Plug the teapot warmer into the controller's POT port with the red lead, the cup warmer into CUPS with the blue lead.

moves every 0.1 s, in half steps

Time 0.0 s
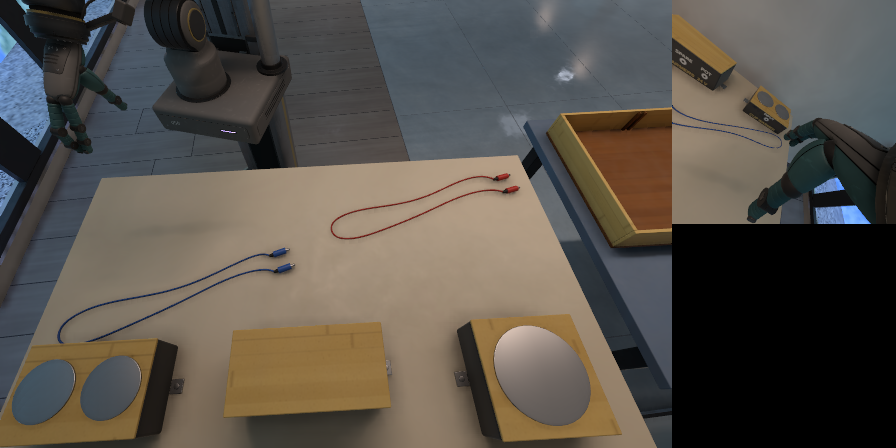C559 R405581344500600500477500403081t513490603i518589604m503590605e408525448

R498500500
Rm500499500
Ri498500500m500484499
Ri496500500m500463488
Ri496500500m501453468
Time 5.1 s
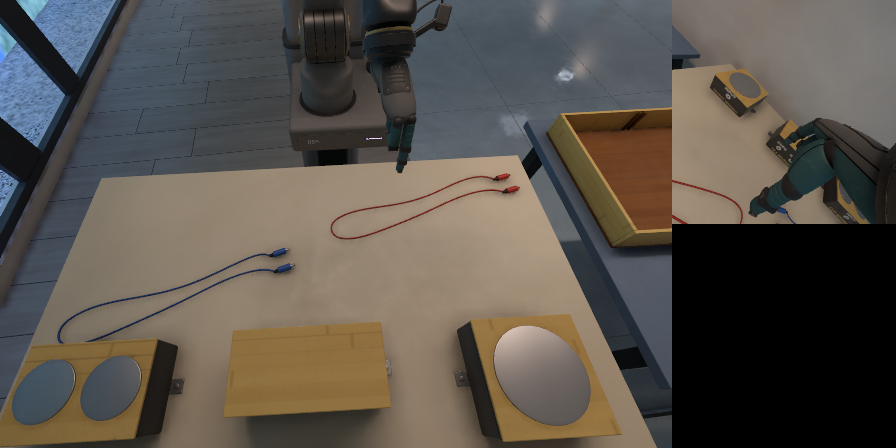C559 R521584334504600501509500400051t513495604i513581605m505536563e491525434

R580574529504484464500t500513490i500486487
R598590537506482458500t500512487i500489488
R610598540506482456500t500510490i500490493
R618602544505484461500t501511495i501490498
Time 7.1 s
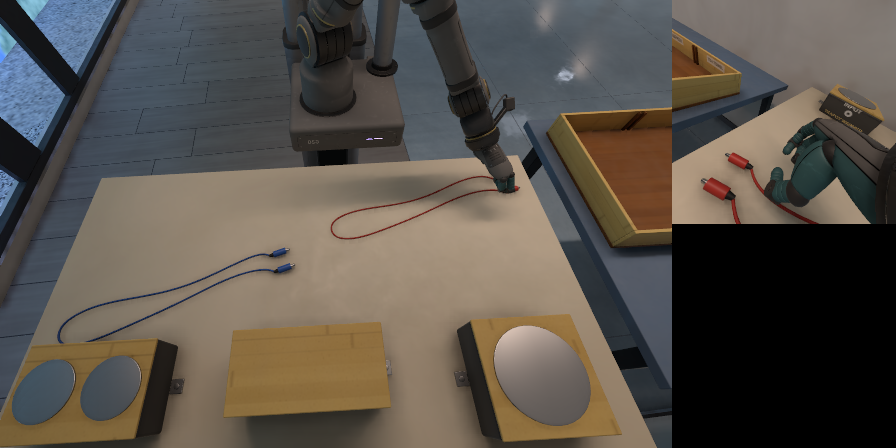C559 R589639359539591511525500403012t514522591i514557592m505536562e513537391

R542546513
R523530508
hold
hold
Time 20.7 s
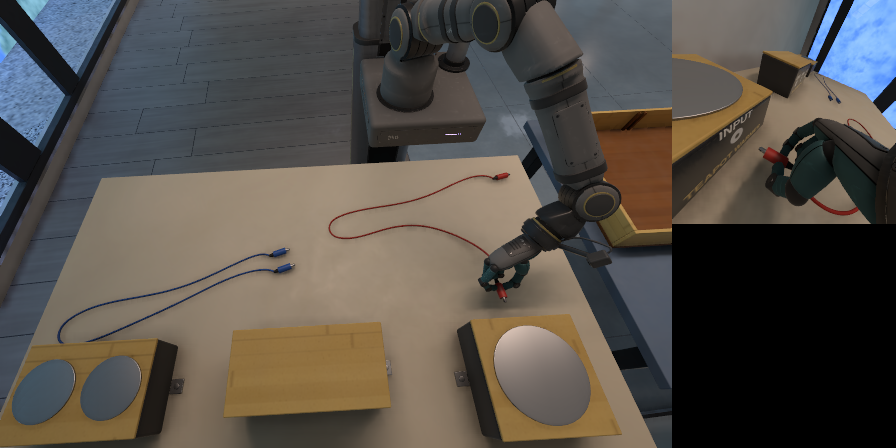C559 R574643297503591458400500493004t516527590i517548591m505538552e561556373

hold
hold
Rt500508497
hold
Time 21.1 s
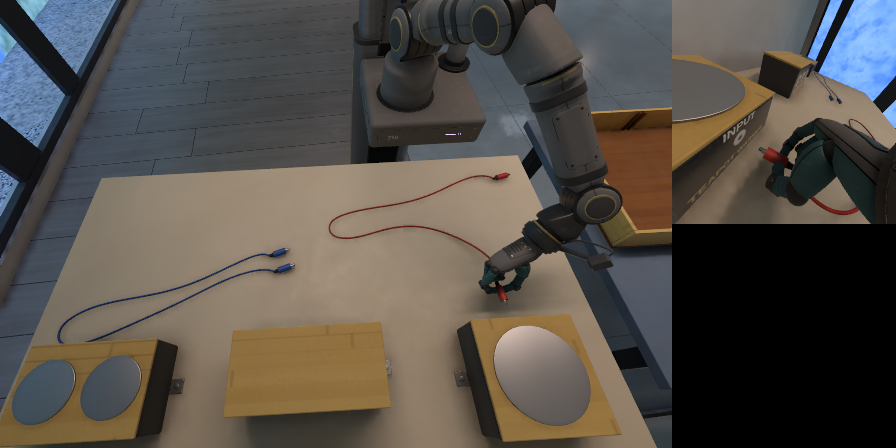C559 R574643297503591458400500494004t516527590i517548591m505538552e561557373

hold
hold
R500498485503502501500
R502498473503504501500
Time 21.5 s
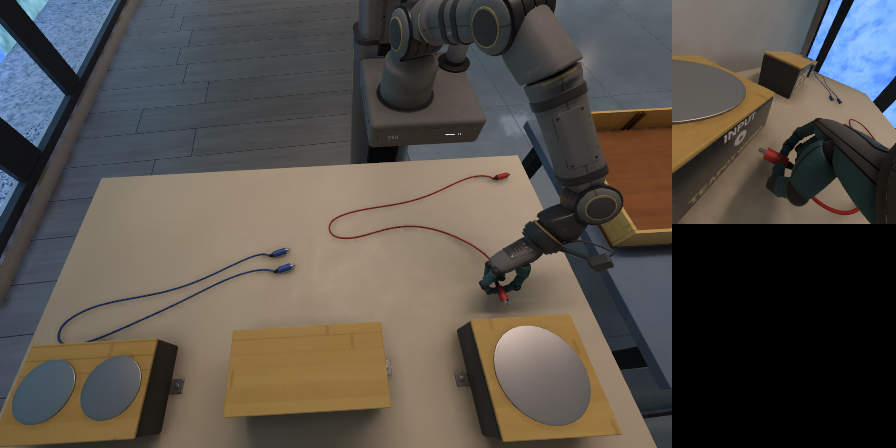C559 R574643296503591458400500494004t515527590i517548591m505538552e561557373

R502500464
R501500465502504499500
R501498471
R499498477
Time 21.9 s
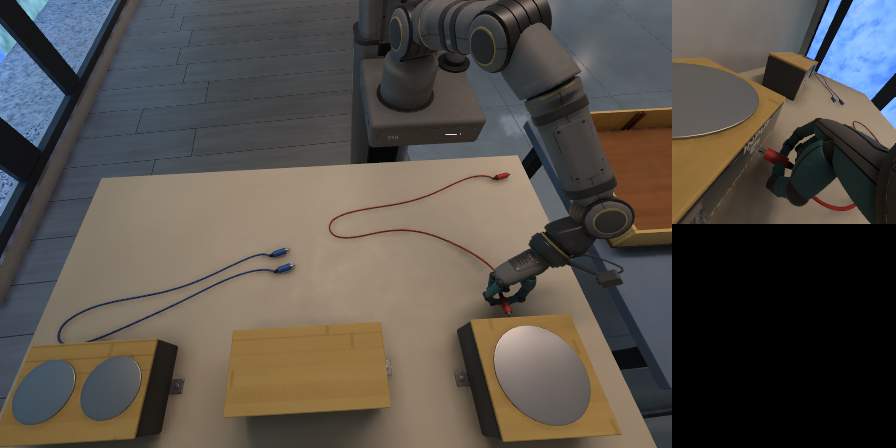C559 R574643291502591459400500496004t515527590i517548591m505538552e561563370

R500498485
R500500489
R500498494
hold
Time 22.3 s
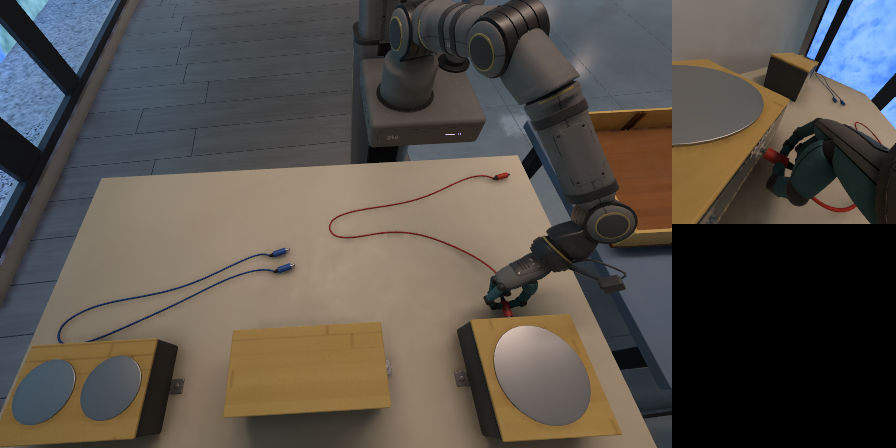C559 R574643289502591459400500496004t515527590i517548591m505538552e562564369

hold
hold
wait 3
Rt503514494i502487492m500499501
R500500496t504521488i503481485
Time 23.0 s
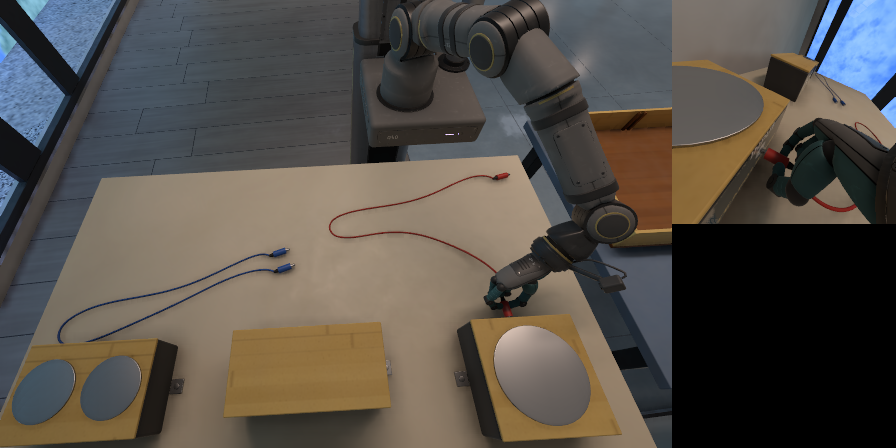C559 R574643289502591459400500496003t515527590i516548591m505538553e562564369

R501500493498502501500t504523486i505480484
R502500488498504501500t504524486i505479484
R501498487498506501500
R501498482497506499500m500500499
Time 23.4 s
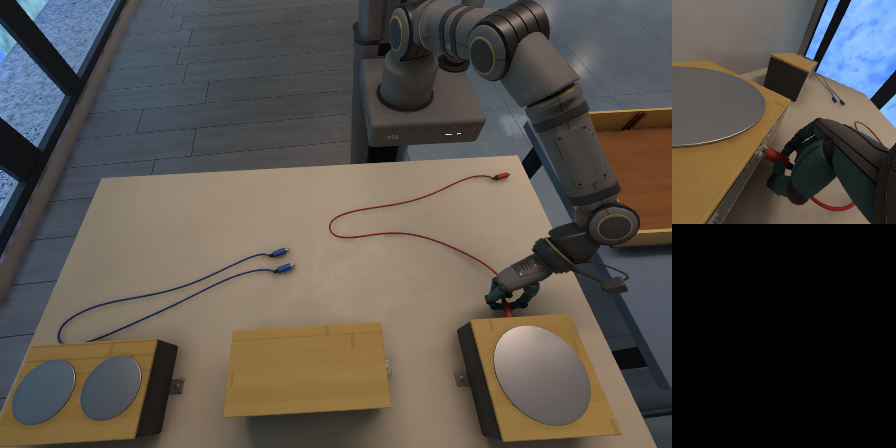C559 R575643288501591459400500497002t515528590i515548591m505537553e562566369

R499498481i506478482
R498498479497504499500
R498498479
hold
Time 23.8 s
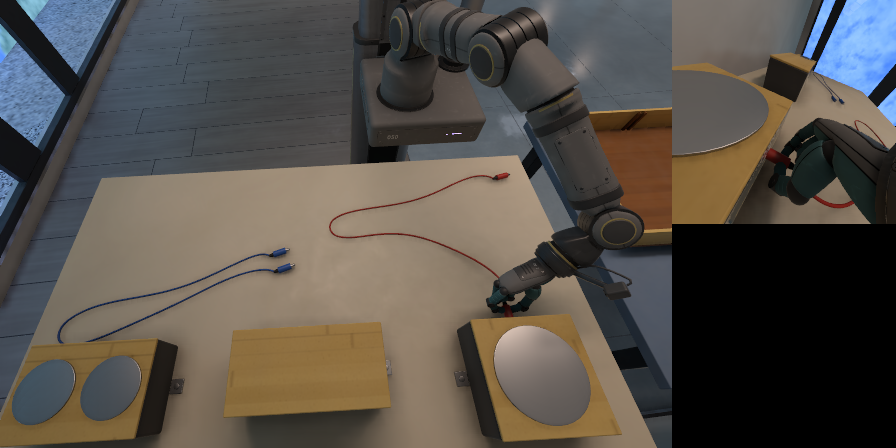C559 R575643287500591458400500500002t514529590i515549592m505537552e563568368

R499498487
hold
hold
hold
R498500496t505522485i506478483
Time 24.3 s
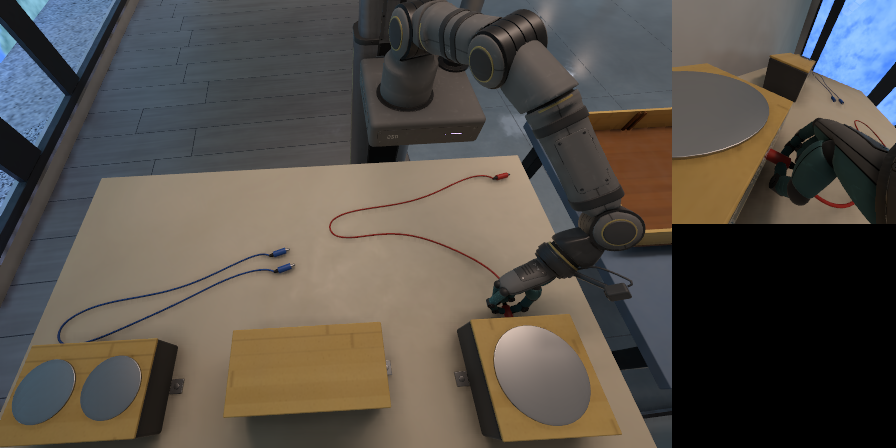C559 R575643286500591458400500500002t513529590i515549592m505537552e563569368

R497500503
R499500507
R497500508
R499500507
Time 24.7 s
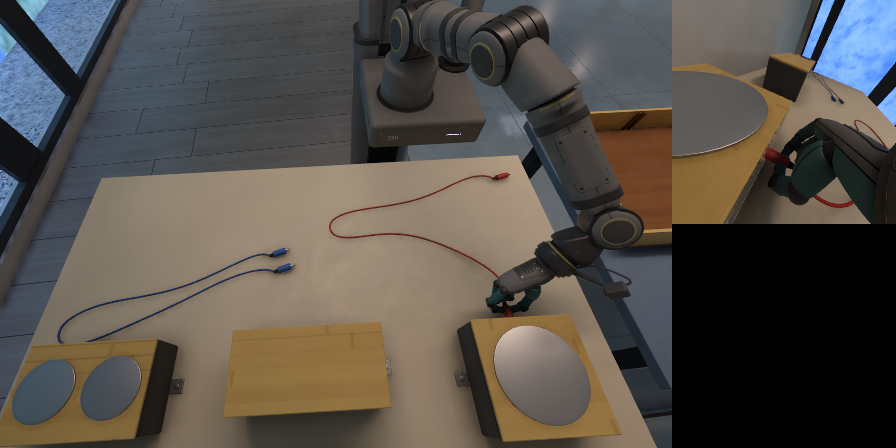C559 R575643287500590457400500500002t514529590i515548592m505537552e563567369

hold
hold
hold
R499498503t501513493i503487493
R498498501t499500500i500499500
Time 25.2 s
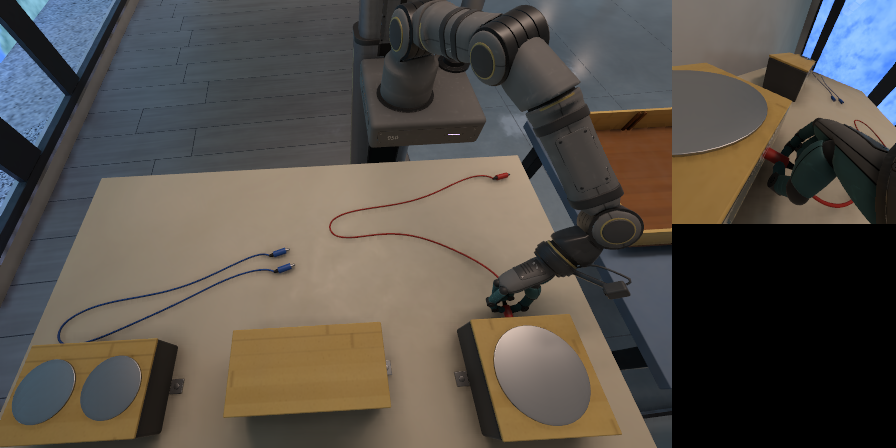C559 R575643287500590457400500500002t515528591i515548592m505537552e563567369

Rt500499500i500501500
Rt500498500i500501500
Rt500498499i500502499
R497498503t500498499i500502499
R497484519t500494500i499507499m500499504
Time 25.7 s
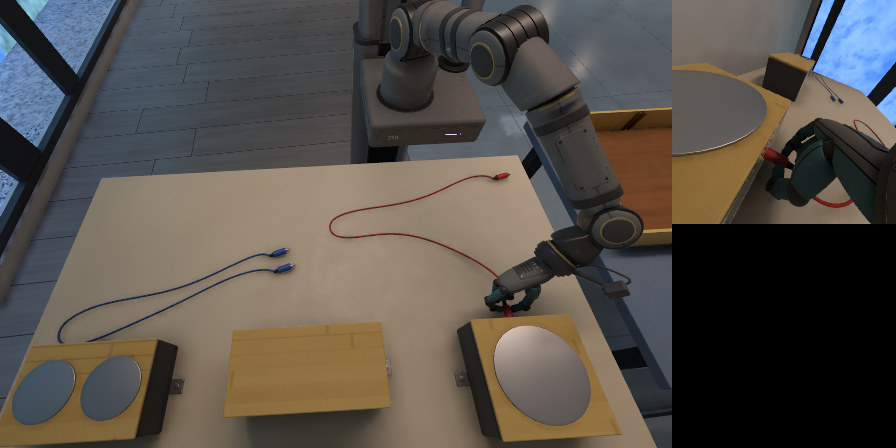C559 R575643287500591458400500500007t515525590i515552592m505537553e563567369

R496466536t500496500m500499506
R494450568t500498500m500499506
R493444596i500501500m500500505
R492444625m500500504
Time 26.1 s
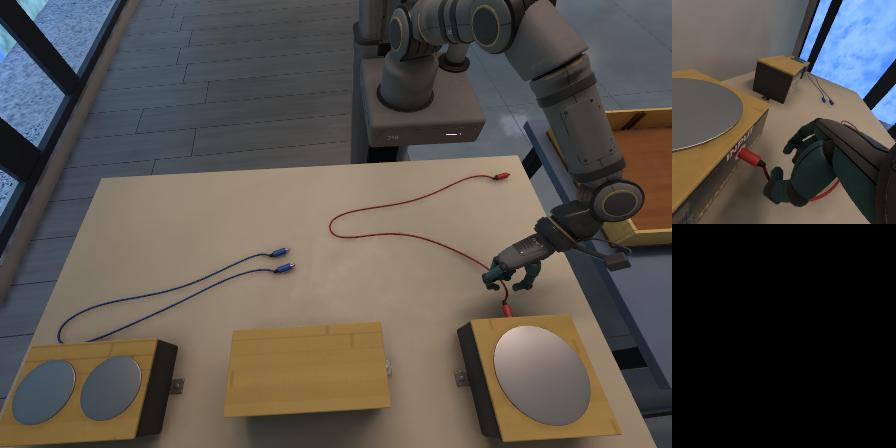C559 R574636298500590457400500500012t515522590i514557591m505536560e561557373

R490450641
R490460630
R489470609
R492482568
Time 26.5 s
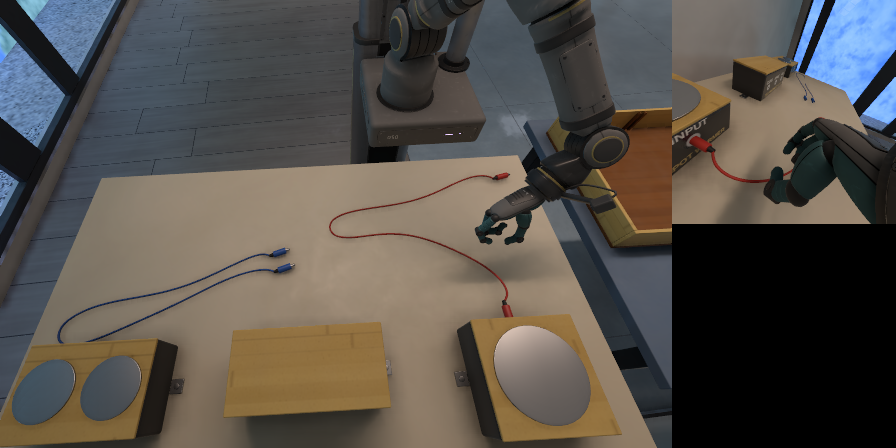C559 R573630315500590457400500500012t515522590i514557591m505536562e557542384

R496492536
hold
hold
hold
hold
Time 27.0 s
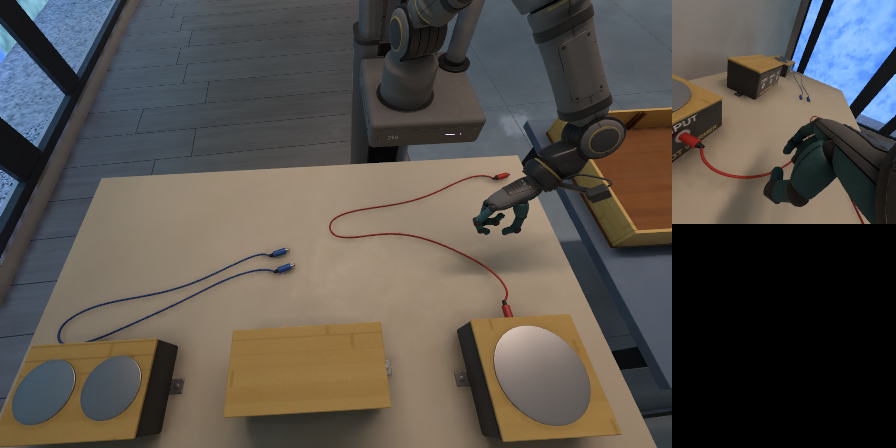C559 R573629320500590457400500500012t515522590i514557591m505536562e556539387

B500497500
B500488500
B500475500
B500462500
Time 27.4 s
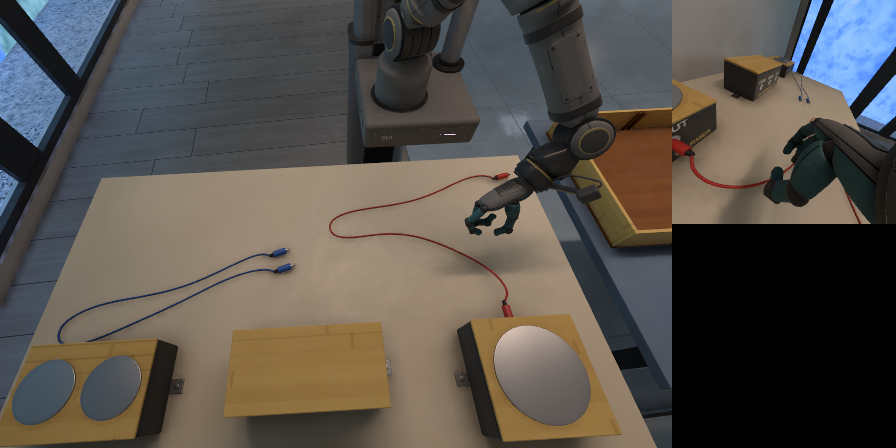C559 R567629320500590457400500500012t515522590i514557591m505536562e552539387

B500450500
B500441500
B500434501
B501431501
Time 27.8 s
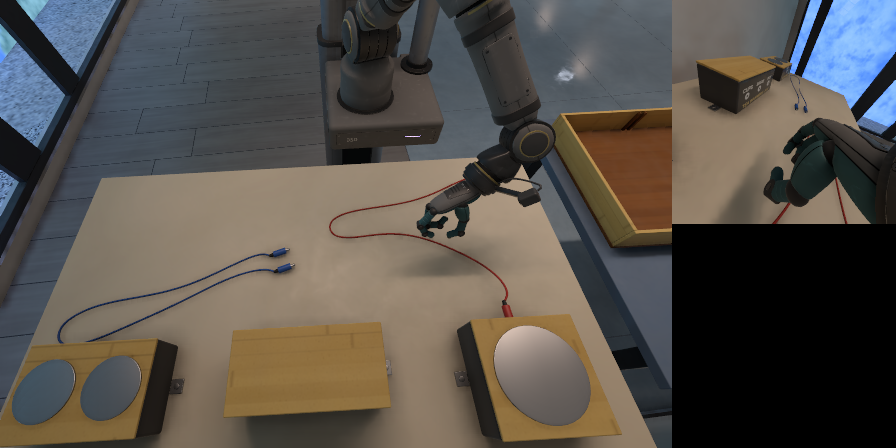C559 R543629318500590457400500500012t515522590i514557591m505536562e530539385

B501431500
B500434500
B500439500
B500447501
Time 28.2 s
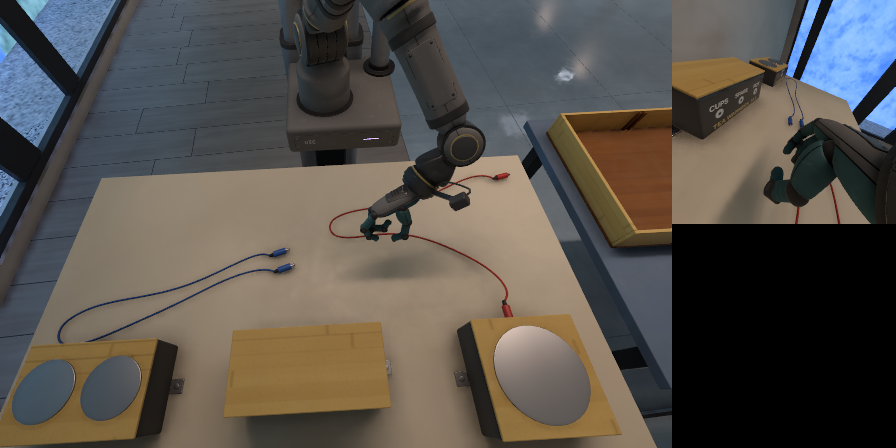C559 R517629316500590457400500500012t515522590i514557591m505536562e504540383

B500458500
B500471500
B500485500
hold
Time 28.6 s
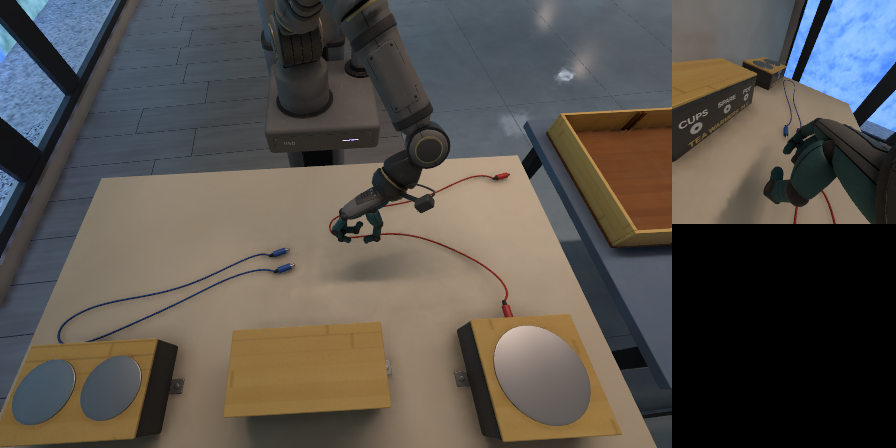C559 R507629315500590457400500500012t515522590i514557591m505536562e491539382

hold
hold
hold
R514502512500490500500
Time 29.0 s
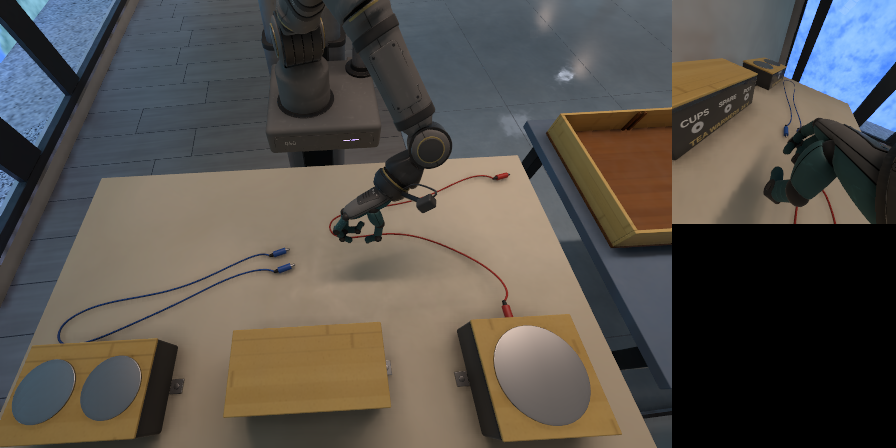C559 R507629316500590457400500500012t515522590i514557591m505536562e491539382

R533504523500478500500
R561506542500460500500
R580508556500448500500
R598510568500436500500
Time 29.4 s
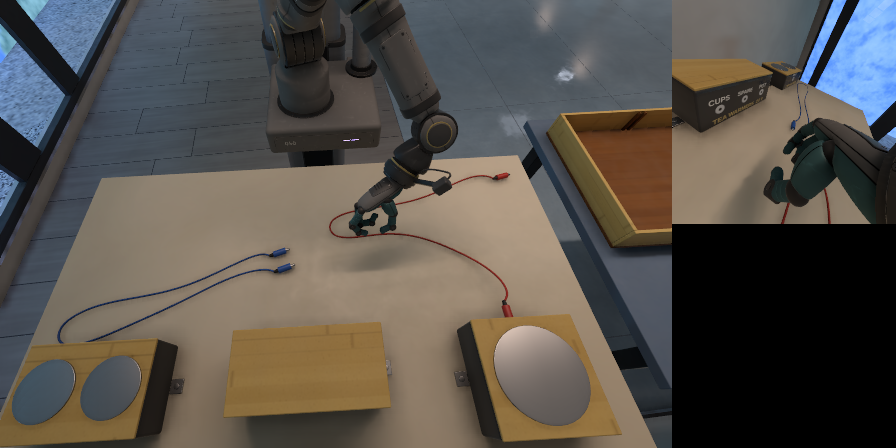C559 R517630322508590458402500480012t515522590i514557591m505536562e492538385

R609512574500428500500
R615514578500424500500
R617514579502422499500
R617514579502422499500
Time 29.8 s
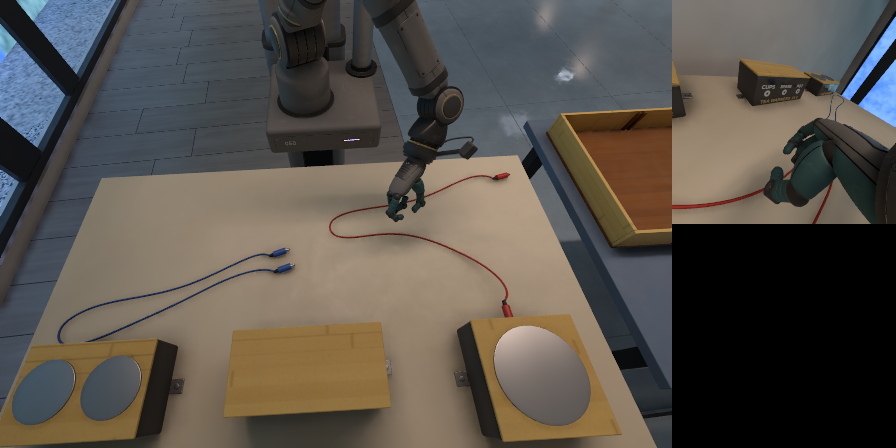C559 R536632334524590465418499443012t515522590i514557591m505536562e495535391

R617512579502422499500
R617512579500422500500
R617514579500424500500
R619514578500422500500
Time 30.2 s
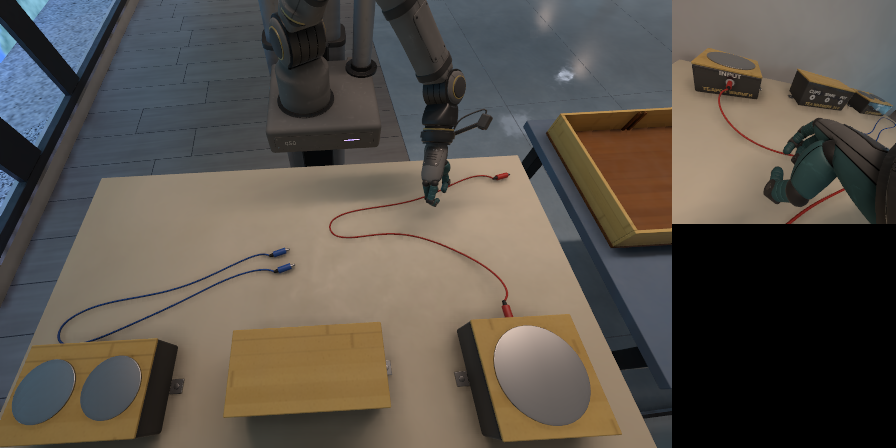C559 R555635347536591478449499414012t515522590i514557591m505536562e498535393

R619514576502424499500
R620514575502422499500
R619514576501424497500
R614516571501426497500
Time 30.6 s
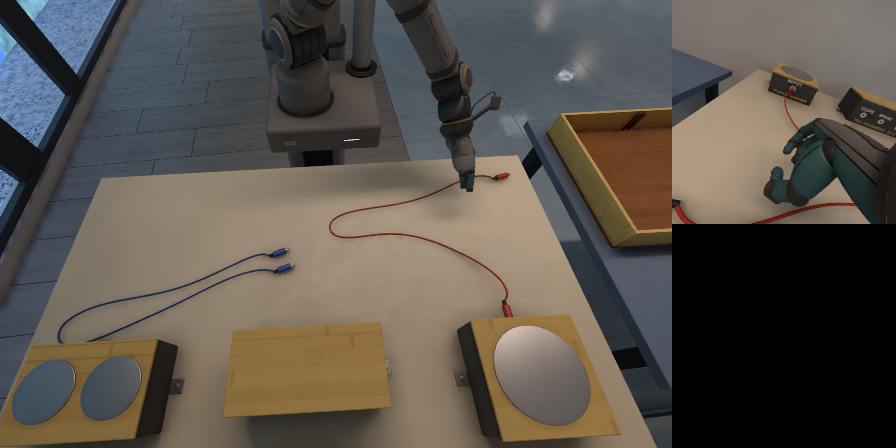C559 R571637358541591492483500402012t515522590i514557591m505536562e502537393

R608522566501430497500
R594526554502440499500
R576530542500452500500
R552528526499466498500
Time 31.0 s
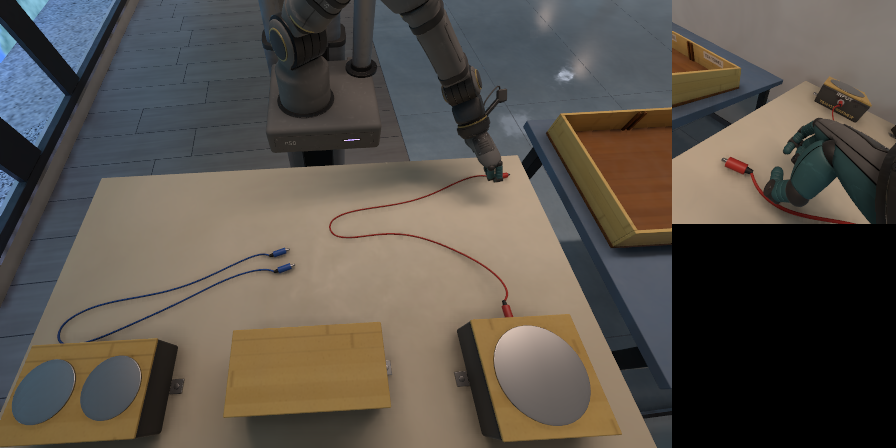C559 R589641369541591508520500402012t515522590i514557591m505536562e507542391

R531524513499480498500
R515516505
hold
R502502499
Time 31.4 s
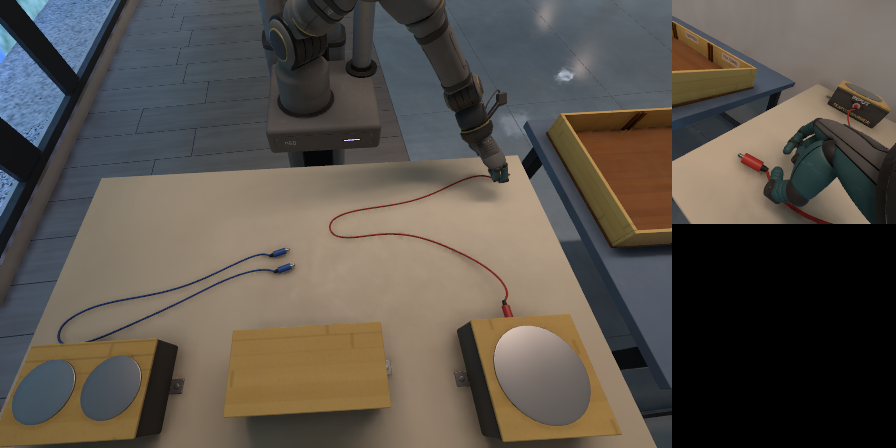C559 R592644370541591510526500403012t515522590i514557591m505536562e510545389

hold
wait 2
R509506501500496500500
R521514504500494500500
R532522508500492500500
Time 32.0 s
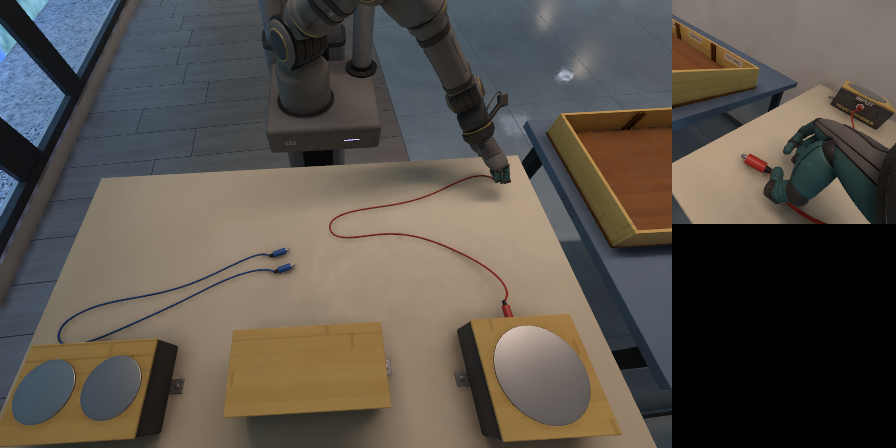C559 R594645371540591511527500404012t515522590i514557591m505536562e511546388

R534524510
R526528506502496499500
R518530506
R507526501
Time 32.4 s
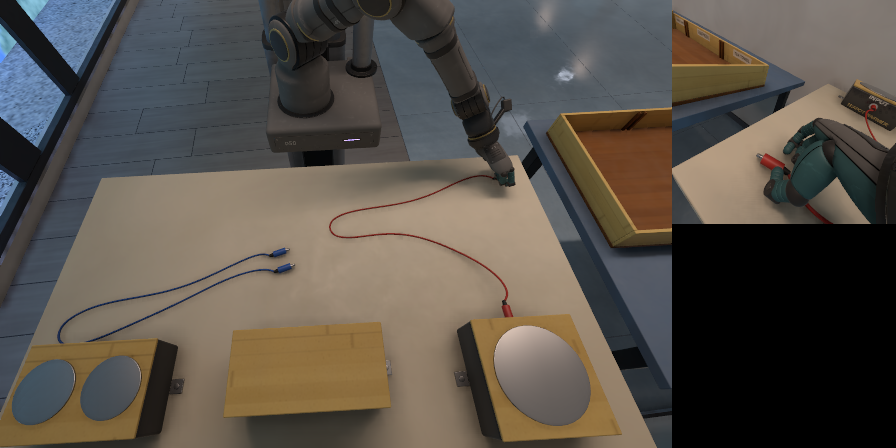C559 R598650372540591513530500404012t515522590i514557591m505536562e515551387

R503518501t500502500i500498500
R500510500t500505500i500495500
R500506500
Ri501495500
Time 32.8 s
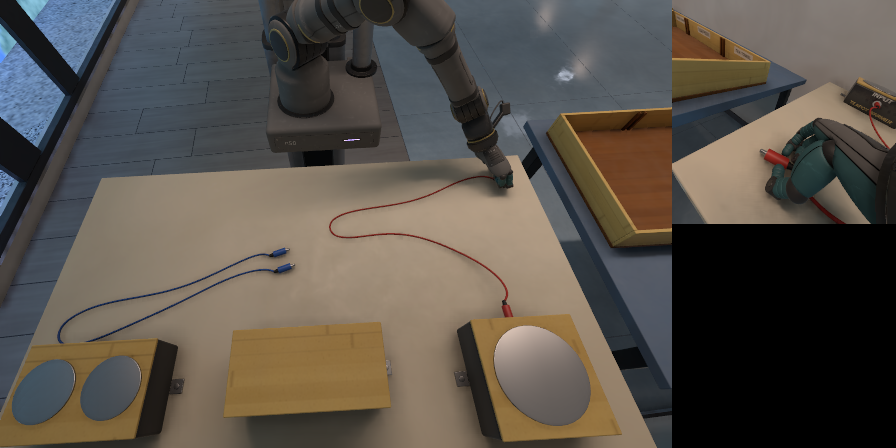C559 R598652372540591513530500404006t515526590i515553591m505536562e516553386

Ri501495500
R497502499t500501500i501495500
Rt500498500i500499500
Rt500502498i500497498m500500499
